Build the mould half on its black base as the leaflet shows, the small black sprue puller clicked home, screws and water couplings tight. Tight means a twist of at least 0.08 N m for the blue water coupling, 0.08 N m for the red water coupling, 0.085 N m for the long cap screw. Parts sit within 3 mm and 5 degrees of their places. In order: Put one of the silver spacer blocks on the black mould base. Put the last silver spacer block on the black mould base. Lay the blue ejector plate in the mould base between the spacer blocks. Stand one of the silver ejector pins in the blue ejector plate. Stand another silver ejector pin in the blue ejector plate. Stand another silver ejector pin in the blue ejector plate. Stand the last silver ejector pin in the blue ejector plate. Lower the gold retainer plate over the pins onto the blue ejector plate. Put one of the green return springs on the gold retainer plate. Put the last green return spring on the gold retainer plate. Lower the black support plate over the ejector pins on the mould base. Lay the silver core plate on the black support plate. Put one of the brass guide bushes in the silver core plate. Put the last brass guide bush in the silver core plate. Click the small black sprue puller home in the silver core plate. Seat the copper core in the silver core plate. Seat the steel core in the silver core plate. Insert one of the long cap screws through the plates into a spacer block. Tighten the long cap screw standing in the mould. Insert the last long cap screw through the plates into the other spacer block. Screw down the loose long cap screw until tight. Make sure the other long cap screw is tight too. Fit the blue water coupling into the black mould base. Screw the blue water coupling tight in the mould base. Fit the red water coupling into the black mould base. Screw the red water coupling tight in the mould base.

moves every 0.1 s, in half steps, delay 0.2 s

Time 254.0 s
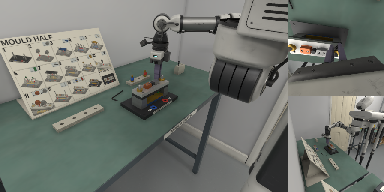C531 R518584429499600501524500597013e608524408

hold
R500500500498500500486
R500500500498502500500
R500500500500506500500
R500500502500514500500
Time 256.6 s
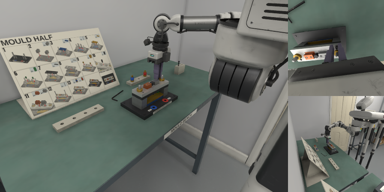C531 R519584430499600501546500589013e608523408

hold
R500500500500496500500
hold
hold
R500500500498502500486
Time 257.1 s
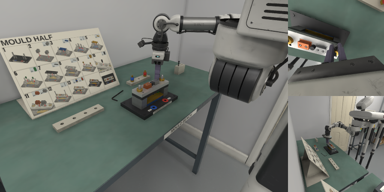C531 R518584429499600501519500598013e607524408

hold
R500500500500506500500e502506500
R500500500500516500500
R500500500500546500500
R502500502500578500500
R504500502500598500500
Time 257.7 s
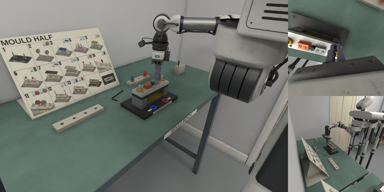C531 R518584430499600500525500597008e608525409

R504500502498604500500
R504500502498604500500
R504500502500596500500e503484494
R502500502500562500500
R500500500500526500500
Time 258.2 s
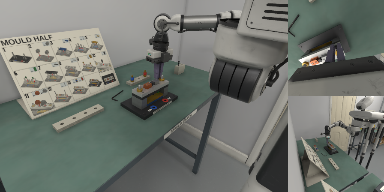C531 R519584430499600500586501550008e608520407

R500500500
hold
R500500500500500500510
R500500500500500500506
hold
R500500500500496502500
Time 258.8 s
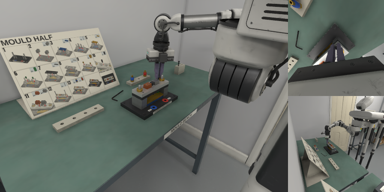C531 R520584431499600501597501525007e608519407

R498500500500486502500
R498500498500454500500
R496500498500420500500
R494500497500402500500
R494500497500398500500
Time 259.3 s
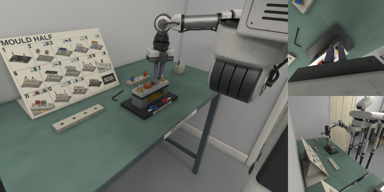C531 R519584430499600500589501545013e608521407

R496500496500398500500
R499500494500406500500
R498500496500438500500
hold
hold
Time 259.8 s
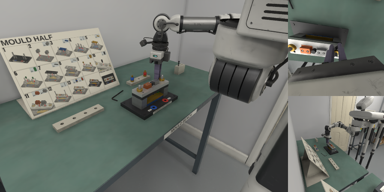C531 R518584429499600500531501595013e607524408

hold
R502500500500502502486
hold
R500500500502504500500
R500500500502514500500
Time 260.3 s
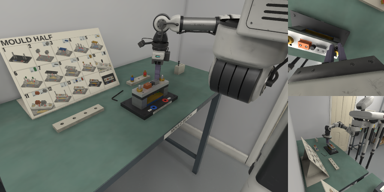C531 R519584429498600500521501598013e608525408

R500500502500546500500
R502500502498580500500
R502500504498598500500e500488498
R504500502498602500500
R504500502500602500500
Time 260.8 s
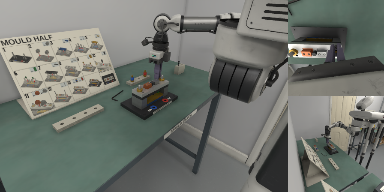C531 R519584430498600501556500583008e608523408

R504500502500596500500
R502500502500562500500
R502500500498526500500
hold
hold
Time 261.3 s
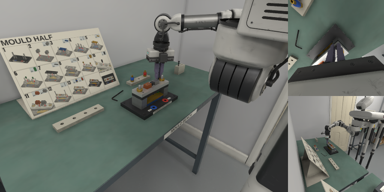C531 R520584431499600501597501526007e608519407

R500500500500500500510
R500500500500500500506
R500500500500496500500
R498500498500486500500
R498500498500452500500
R496500498500420500500
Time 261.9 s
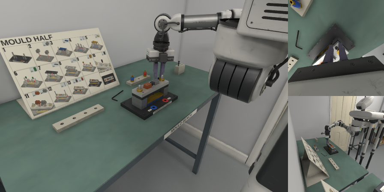C531 R520584431499600501596501529015e608519407

R496500498500402500500
R494500497500400502500
R496500496500398502500
R498500496502404500500
R498500496502438500500
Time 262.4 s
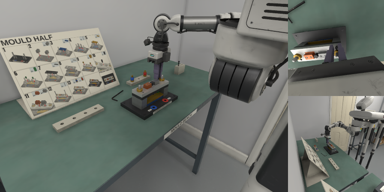C531 R519584430498600500546501589013e608523408

R498500498500476500500
hold
hold
R500500500500502500486
hold
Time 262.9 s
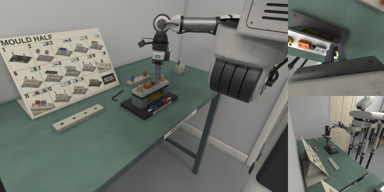C531 R518584429498600500520500598013e608525408

R500500500500504500500
R502500500500514500500
R502500500500546500500e498500500
R502500502500580500500
R502500502498598500500
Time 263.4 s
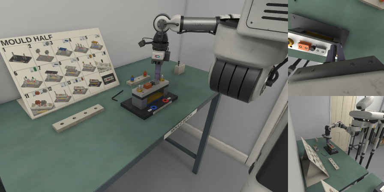C531 R519584430498600501533500594008e608524408

R504500502498604500500
R504500502498604500500
R504500502500596500500
R502500502500562500500
hold
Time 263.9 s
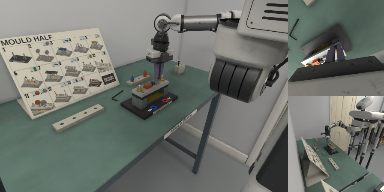C531 R519584430499600501591501542008e608521407

R500500500
hold
R500500500500502500510
R500500500500502500506
hold
hold
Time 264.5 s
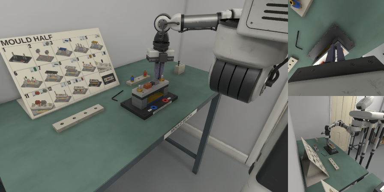C531 R520584431499600501597501525012e608518407

hold
hold
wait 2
R500476500500500500512
R503452506
R515436526500498500500
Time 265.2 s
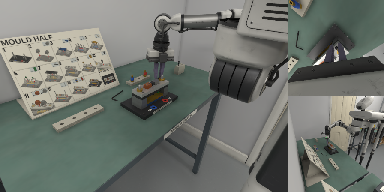C531 R520584431499600501597501524013e608518407

R529438549500494500500
R543462573500490500500
R551492588500486500500
R556512596500484500500
R556514598500484500500
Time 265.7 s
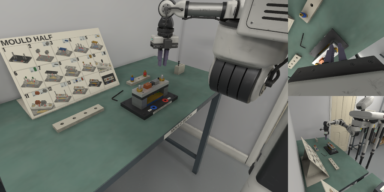C531 R525571440499600501596501528013e609514404

R556514598500484500500
R556514598502484500500
R556514598502486500500
R556514598502486498500
R556514598502484498500
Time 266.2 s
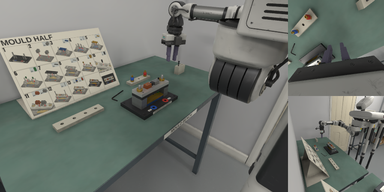C531 R541574467498600500590502543025e609521407

R554516596502484500500
R549518588502486500500
R541520575502488500500
R527522551502492498500
R513522528
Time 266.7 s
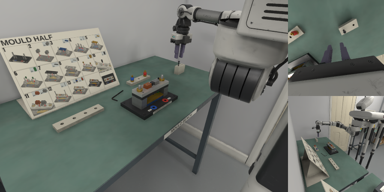C531 R553578489498600500585502553025e603525412

R505514511
R502506504
hold
hold
hold
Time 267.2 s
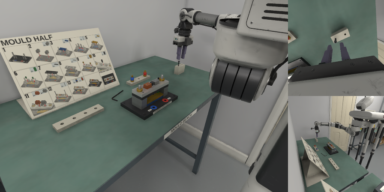C531 R557582496499600501583501556025e599527414

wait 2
R498514500
R498528500
R498530500
R500522500
hold
